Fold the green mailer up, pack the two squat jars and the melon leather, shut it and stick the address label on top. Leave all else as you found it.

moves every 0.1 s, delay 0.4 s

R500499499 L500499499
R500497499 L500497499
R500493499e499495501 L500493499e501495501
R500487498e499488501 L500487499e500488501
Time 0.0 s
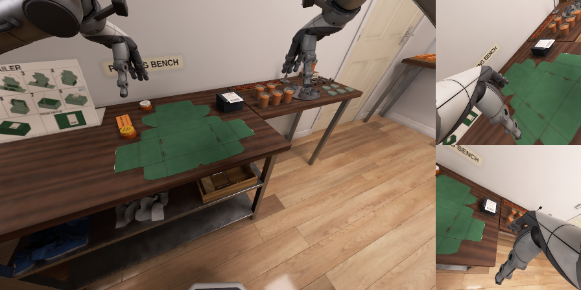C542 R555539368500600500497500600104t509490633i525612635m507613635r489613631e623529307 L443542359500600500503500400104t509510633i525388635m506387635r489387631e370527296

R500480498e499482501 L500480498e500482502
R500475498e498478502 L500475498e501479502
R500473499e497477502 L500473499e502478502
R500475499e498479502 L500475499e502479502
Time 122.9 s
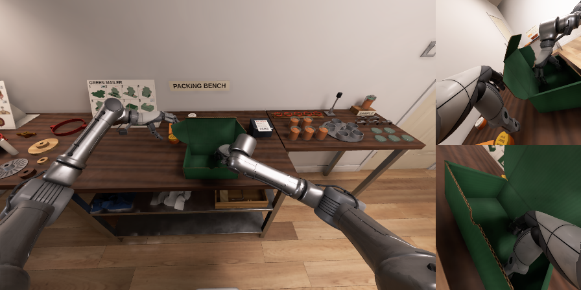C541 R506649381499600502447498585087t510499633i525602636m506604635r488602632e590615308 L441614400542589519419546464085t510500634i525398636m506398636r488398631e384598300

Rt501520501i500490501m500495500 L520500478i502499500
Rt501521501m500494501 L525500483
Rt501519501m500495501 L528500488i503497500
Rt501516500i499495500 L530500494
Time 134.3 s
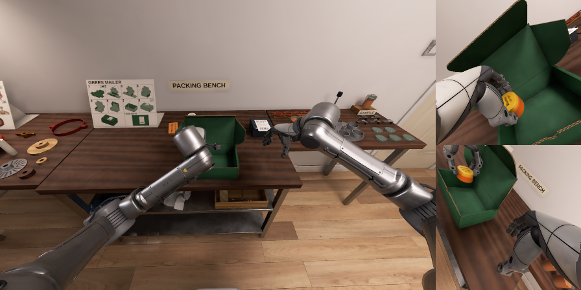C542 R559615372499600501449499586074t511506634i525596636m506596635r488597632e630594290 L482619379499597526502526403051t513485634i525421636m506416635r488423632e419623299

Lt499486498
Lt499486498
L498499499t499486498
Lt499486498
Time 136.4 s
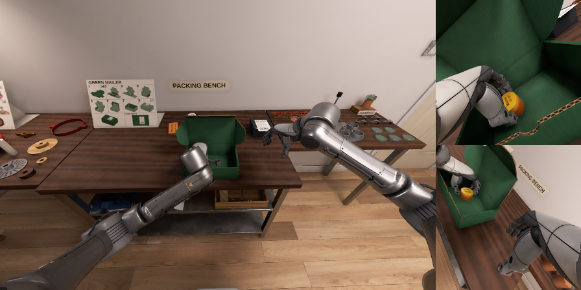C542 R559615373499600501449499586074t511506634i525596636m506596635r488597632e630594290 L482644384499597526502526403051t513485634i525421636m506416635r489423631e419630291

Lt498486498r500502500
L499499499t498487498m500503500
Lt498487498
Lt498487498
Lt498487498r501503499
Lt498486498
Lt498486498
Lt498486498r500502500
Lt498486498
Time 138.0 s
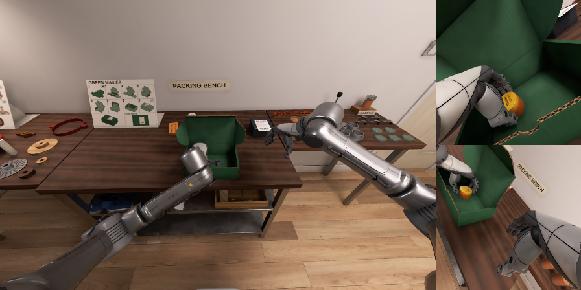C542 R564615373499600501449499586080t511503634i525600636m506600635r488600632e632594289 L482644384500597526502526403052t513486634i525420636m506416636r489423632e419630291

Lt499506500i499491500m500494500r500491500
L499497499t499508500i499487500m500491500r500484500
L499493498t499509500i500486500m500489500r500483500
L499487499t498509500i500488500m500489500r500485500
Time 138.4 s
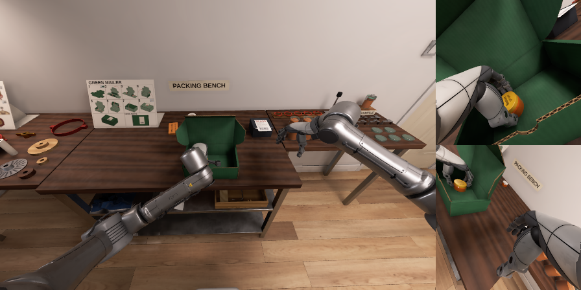C542 R575615375499600501448499586085t510500634i525601636m506602635r488602632e636590283 L482644384499597526502526403055t512487634i525419636m506414636r489421631e418630291

L499476499
L499465497t500502500
L499457490
L496455482e498488513
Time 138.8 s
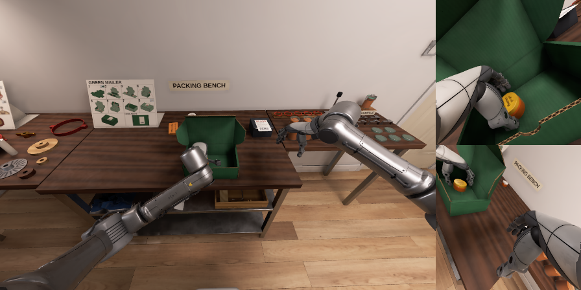C542 R575615375499600501449499586085t510500634i525601636m506602635r488602632e637590283 L482643384500597526502526403076t511496634i525404636m507403636r489404632e419630291

L489465471498502501500
L479476463496505501500
L470487460494507501500
L463493464493508501500
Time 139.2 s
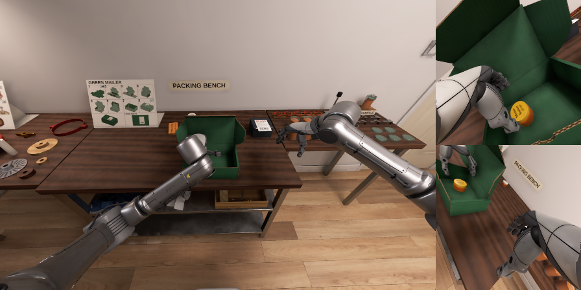C542 R575615375499600501449499586085t510500634i525601636m506602635r488602632e636590283 L482628381500597526502526403085t510500634i525399636m507398636r488398632e419626295

L456496475493508501500
L450495487493508501500
L446495496493508501500e455484485
L446495502493508501500e457481487
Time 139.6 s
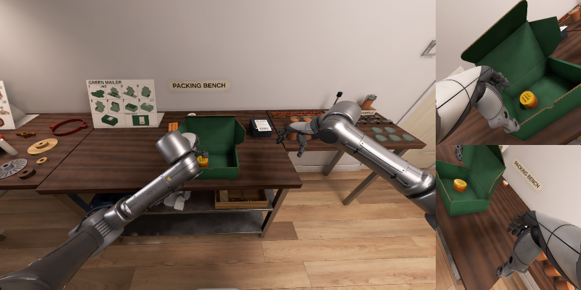C542 R575615375499600501449499586085t510500634i525601636m506602635r488602632e637590283 L473619367500598521494521402085t510500634i525399636m507398636r489398632e412626294

L452498512493508501500
L462501524494507501500
L476506538494507501500
L487509543495507501500
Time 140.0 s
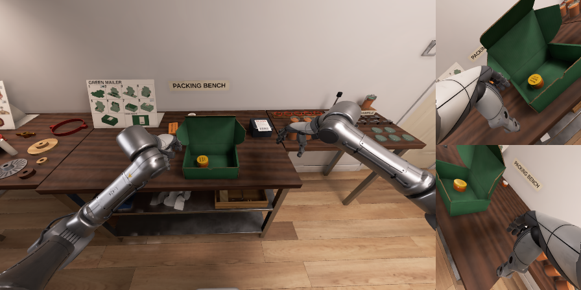C542 R575615375499600501449499586085t510500634i525601636m506602635r488602632e637590283 L452617362501599511482511402085t510500634i525399636m507398636r489398632e395623286

L495506528497504501500
L498501509
hold
hold
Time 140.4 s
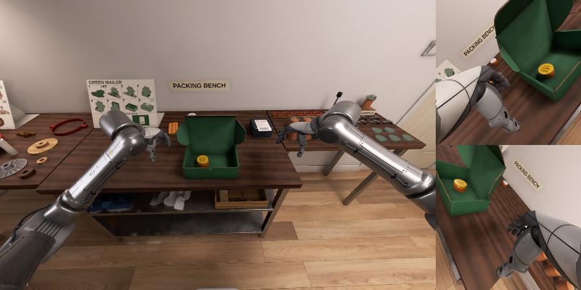C542 R575615375500600501449499586085t510500634i525601636m506602635r488602632e637590284 L438619374501600501471501404085t510500634i525399636m507398636r489398632e385614286

L500500499501500500500
R500500500
R500500500
L500499499
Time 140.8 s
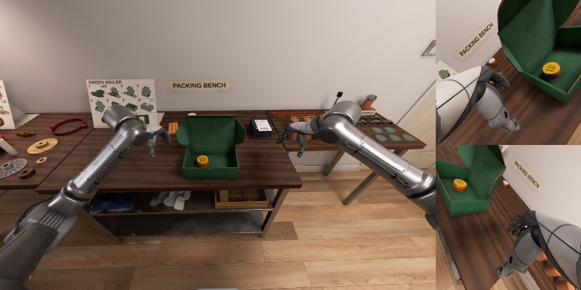C542 R575615375499600501449499586085t510500634i525601636m506602635r488602632e637590283 L437620378500600499469499405085t510500634i525399636m507398636r489398632e386611290

R500499499
L500499499
hold
hold
B503503498
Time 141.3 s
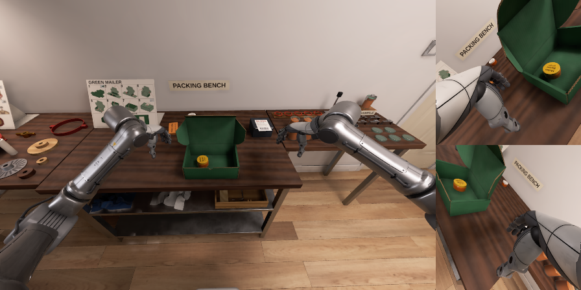C542 R576615375499600501449499586085t510500634i525601636m506602635r488602632e637590283 L437620378500600500469500405085t510500634i525399636m507398636r489398632e386612290

B509510492
B518520484
B527529476
B535537470
B540543466
B543546464
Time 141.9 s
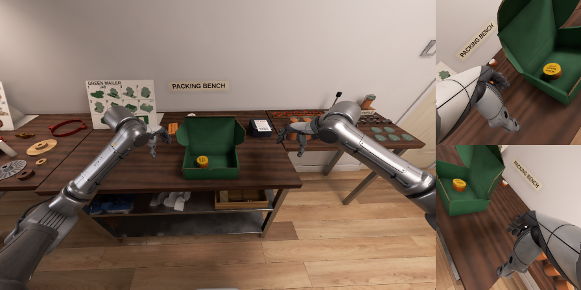C541 R575615376499600501449499586085t510500634i525601636m506602635r488602632e636590284 L437619379500600500469500405085t510500634i525399636m507398636r489398632e385612291

B543546463
B542544464
B538540467
B532534472
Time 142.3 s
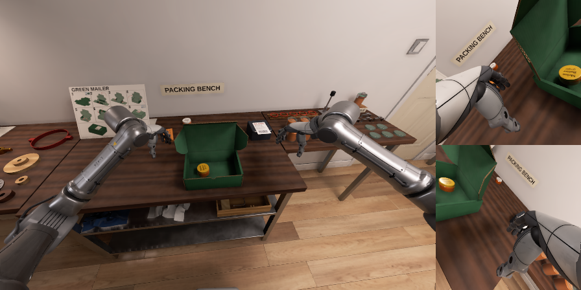C542 R575615376499600501449499586085t510500634i525601636m506602635r488602632e636590284 L437620379500600500469500405085t510500634i525399636m507398636r489398632e386612290

B525526478
B516517486
B507508494
hold
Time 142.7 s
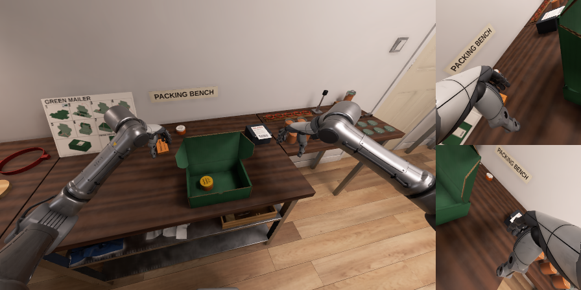C542 R576615375500600501449499586085t510500634i525601636m506602635r488602632e637590283 L438620378500600500469500405085t510500634i525399636m507398636r489398632e386611292

hold
hold
hold
hold
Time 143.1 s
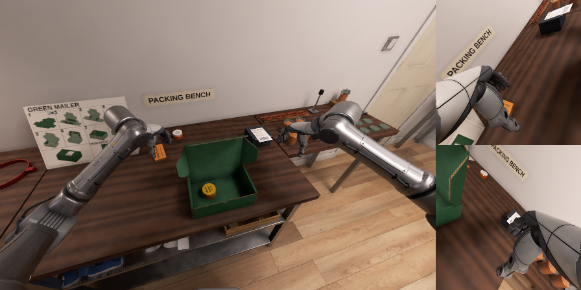C542 R576615375500600501449499586085t510500634i525601636m506602635r488602632e638590282 L438620378500600500469500405085t510500634i525399636m507398636r489398632e387611289

hold
hold
hold
hold
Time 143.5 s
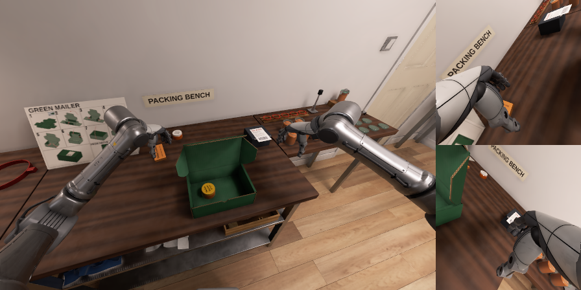C542 R576615375499600501449499586085t510500634i525601636m506602635r488602632e637590284 L437620378500600500469500405085t510500634i525399636m507398636r489398632e386612290

hold
Le493492501
Le480478501
Le473467501
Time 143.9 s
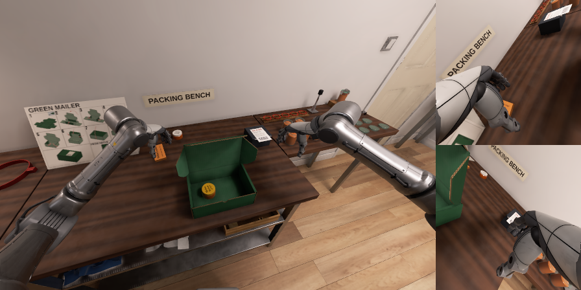C542 R576615375499600501449499586085t510500634i525601636m506602635r488602632e637590283 L437620378500600500469500405085t510500634i525399636m507398636r489398632e386612290

Le472462501
Le475460502
Le478460502
Le486471502
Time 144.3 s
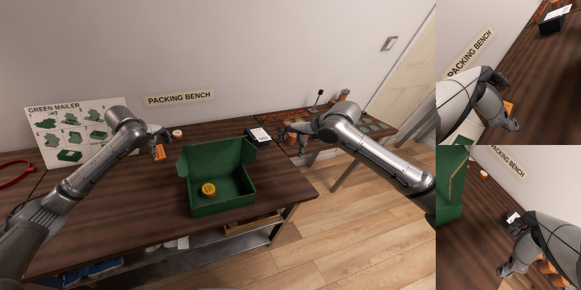C542 R576615375499600501449499586085t510500634i525601636m506602635r488602632e637590283 L437620378500600500469500405085t510500634i525399636m507398636r489398632e382607290

hold
hold
hold
L501500520503496499500t500502500i500497500m500498500r500498500
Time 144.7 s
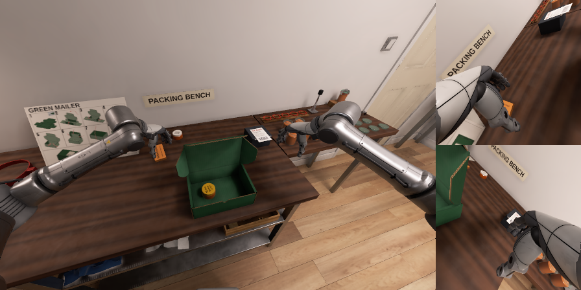C542 R576615375499600501449499586085t510500634i525601636m506602635r488602632e637590283 L437620378499600500469500405085t510500634i525399636m507398636r489398632e371591291

L502501542506492499500t499504500i500495500m500496500r500495500
L503502552507491499500
L502503552508490499500
L502502552508490499500
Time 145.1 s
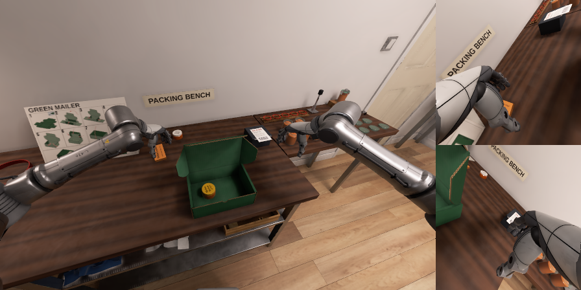C542 R576615375499600501449499586085t510500634i525601636m506602635r488602632e637590283 L437620379500600500469500405085t510500634i525399636m507398636r489398632e370588291

L502501551509490499500
L503501551509490500500e535502525
L503502552509490500500
L502502552509490499500
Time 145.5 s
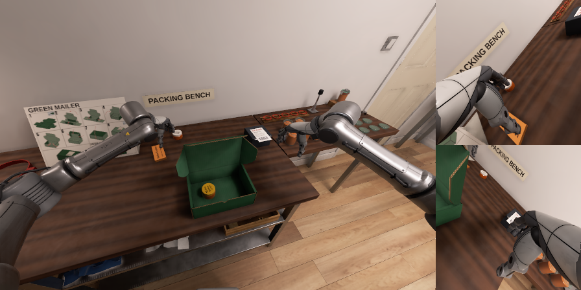C542 R576615375500600501449499586085t510500634i525601636m506602635r488602632e637590283 L438621401501600509483509402094t510504634i525394636m507394636r488393632e380591299

L502502548508491499500
L501500529506494500500
L500499510
hold
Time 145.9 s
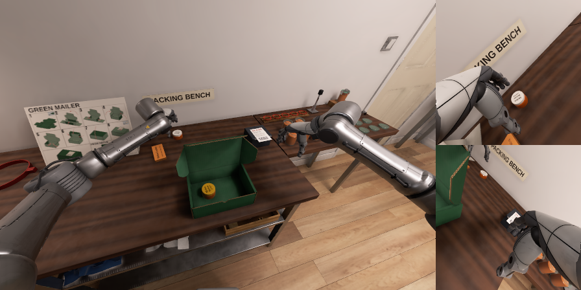C542 R576615375500600501449499586085t510500634i525601636m506602635r488602632e637590283 L439622424500598520497520402094t510504634i525394636m507394636r488393632e394592310

L499499498
hold
hold
L500499499
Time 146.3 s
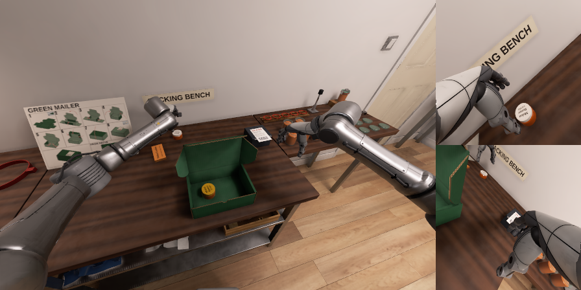C542 R576615375499600501449499586085t510500634i525601636m506602635r488602632e637590283 L439623435499597526503526403094t510504634i525394636m507394636r488393632e405592316

L500499499
hold
L500499499
hold
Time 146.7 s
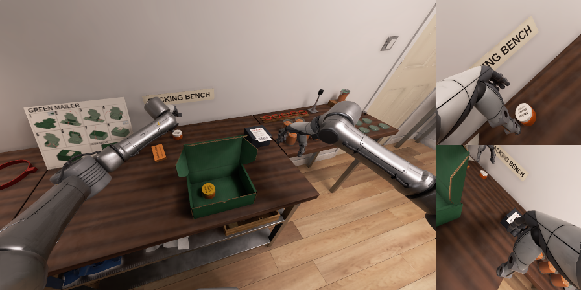C542 R576615375499600501449499586085t510500634i525601636m506602635r488602632e637590283 L440623435499597526503526404094t510504634i525394636m507394636r488393632e405592316

hold
L500512504t500498500i500501500m500503500r500503500
L500526509t501496500i500503500m500504500r500504500
L500533511m500504500r500504500
L499533509t501496500i500503500m500504500r500504500
L499530504t501496500i500502500m500504500r500504500
L499527500t501496500i500502500m500504500r500504500
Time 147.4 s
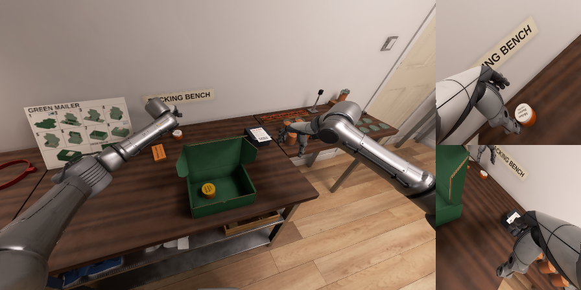C542 R576615375499600501449499586085t510500634i525601636m506602635r488602632e637590283 L440625436499596526503526404093t510504634i525394636m507394636r488393632e407593316

L499519498t501496500i500502500m500505500r500504500
L499512498t501496500i500502500m500505500r500504500
L499506498t501496500i500502500m500505500r500504500
Lt501496500i500502500m500505500r500504500
